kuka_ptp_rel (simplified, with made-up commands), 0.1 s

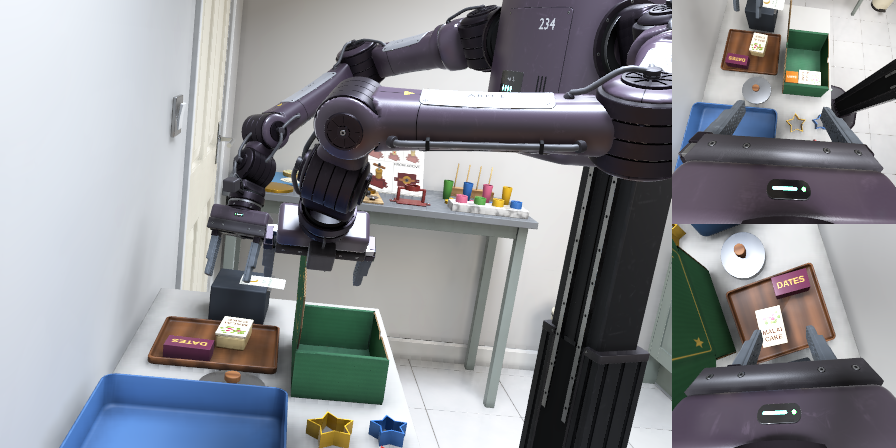R joints 62 61 -95 85 -37 5 53, 518 -273 128, 25 39 -88, 85 -52 1, 63. L joints 66 43 -75 81 -71 23 19, 493 101 258, -19 -64 -74, -96 29 -1, 110. Torso joints 926. Base. Camera 816 956 547, -37 -90 -23, -93 35 12

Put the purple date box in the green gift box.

R: PTP_REL {A1 1.02, A2 -5.31, A3 -0.49, A4 -6.08, A5 -1.87, A6 2.00, A7 -2.39}
L: PTP_REL {A1 -0.01, A2 0.03, A3 0.01, A4 0.05, A5 0.01, A6 -0.01, A7 0.02}
